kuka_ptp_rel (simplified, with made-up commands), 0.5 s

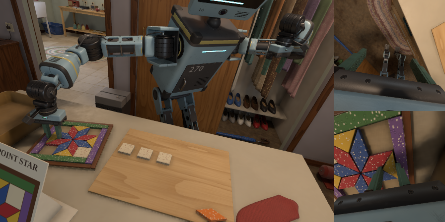R joints 123 118 -115 75 -89 72 -11, 124 -779 813, -1 0 -100, -53 -85 1, 32. L joints 122 35 -65 114 107 -113 83, 406 149 1112, 0 0 -100, 0 -100 0, 110. Torso joints 414. Base. Camera 859 -741 1362, -69 49 -53, 52 85 11

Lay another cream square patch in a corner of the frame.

R: PTP_REL {A1 -0.47, A2 0.20, A3 0.99, A4 0.35, A5 -0.06, A6 0.59, A7 0.10}
R: GRIP(42.2)
